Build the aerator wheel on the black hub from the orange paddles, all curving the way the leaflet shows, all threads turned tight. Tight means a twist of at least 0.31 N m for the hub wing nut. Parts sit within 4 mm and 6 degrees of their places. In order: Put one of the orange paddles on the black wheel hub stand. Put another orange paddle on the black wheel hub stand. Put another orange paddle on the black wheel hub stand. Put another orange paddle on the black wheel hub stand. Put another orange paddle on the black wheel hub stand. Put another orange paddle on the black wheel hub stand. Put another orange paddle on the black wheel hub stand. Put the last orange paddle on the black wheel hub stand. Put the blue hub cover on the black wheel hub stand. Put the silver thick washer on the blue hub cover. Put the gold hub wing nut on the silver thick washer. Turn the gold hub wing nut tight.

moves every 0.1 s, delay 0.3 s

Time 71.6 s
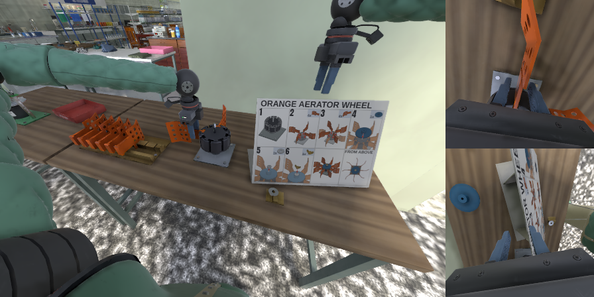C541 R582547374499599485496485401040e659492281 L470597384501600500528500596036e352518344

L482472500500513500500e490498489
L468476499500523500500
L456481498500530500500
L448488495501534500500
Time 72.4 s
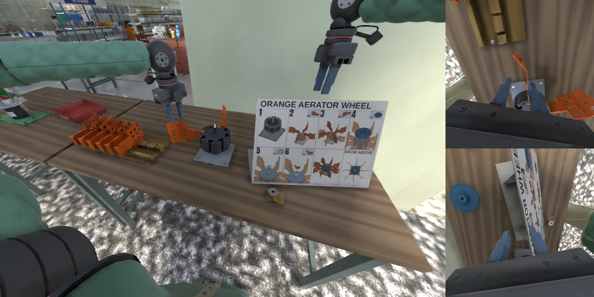C541 R582547374499599485496485401040e659492281 L451578384501600500567499574036e336524329

L445506489500532501500e476536461
L445507489500532500500
L447509490500531500500
L451513491500529501500
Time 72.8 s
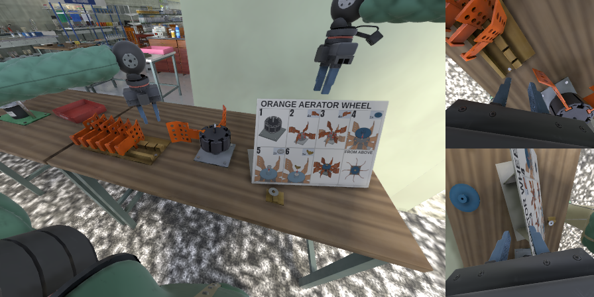C541 R582547374499599485496485401040e659492282 L427579381501600500594499535036e323539311

L459514493500525501500
L472515495500518501500
L484514497500511501500
L494510498
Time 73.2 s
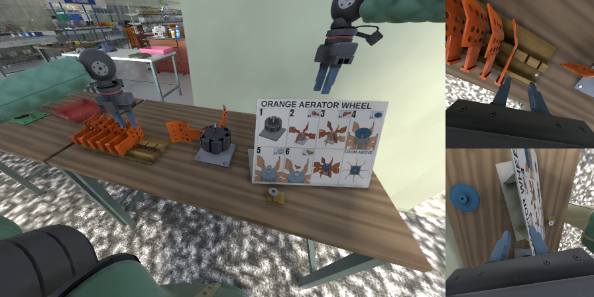C541 R582547375500599485496485401040e660492282 L405584377501600500600499491036e315556293

L498507498
hold
L501500499
hold
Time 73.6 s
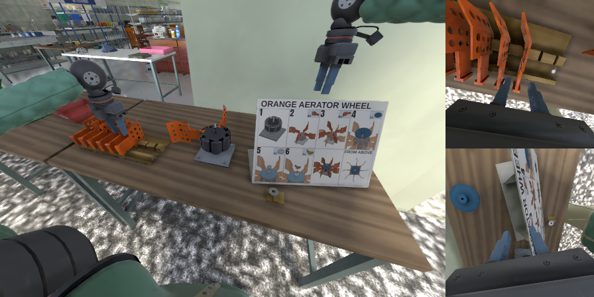C541 R582547375499599485496485401040e660492282 L396590376501600499596499473036e313562286

hold
L501502499
L501507499501501500500
L501515498
